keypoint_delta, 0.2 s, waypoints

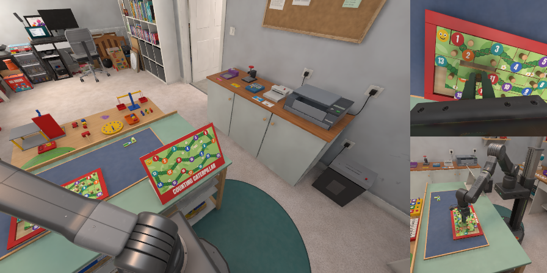R -760 716 317, 0 100 0, 56 0 83, 10. Base. Head -38 44. Camera 1544, 0 68 73, 100 0 0

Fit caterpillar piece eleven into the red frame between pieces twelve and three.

R498513498506499508494499491 E501500
